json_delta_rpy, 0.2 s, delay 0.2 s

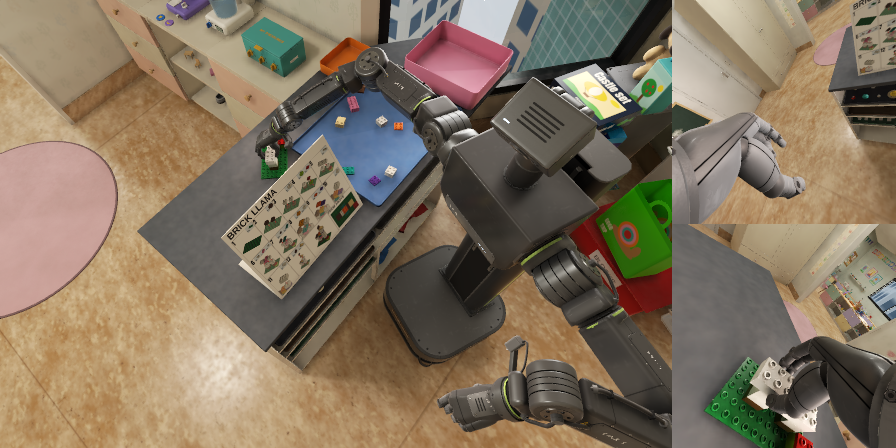R 448 -622 75, 0 -1 -100, 91 -42 0, 26, tips 13 18 104, 21 57 105, 6 57 105, -9 36 47, -18 35 43. L 380 301 361, 0 0 -100, -97 26 0, 30, tips 13 -10 104, 12 -69 105, 5 -37 63, -8 -34 55, -17 -32 50. Base. Camera 555 240 1157, -16 -42 -89, -89 45 -6

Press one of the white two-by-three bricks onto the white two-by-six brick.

{"right": {"position": {"x": 0.5, "y": -0.4, "z": 3.7}, "grip": 0.33, "thumb": {"thumb_x": -1.0, "thumb_y": -12.1, "thumb_z": 2.0}, "index": {"index_x": 0.9, "index_y": 6.2, "index_z": 1.0}, "middle": {"middle_x": 0.8, "middle_y": 6.2, "middle_z": 1.1}}, "left": {"position": {"x": 0.6, "y": -0.7, "z": 0.0}}}
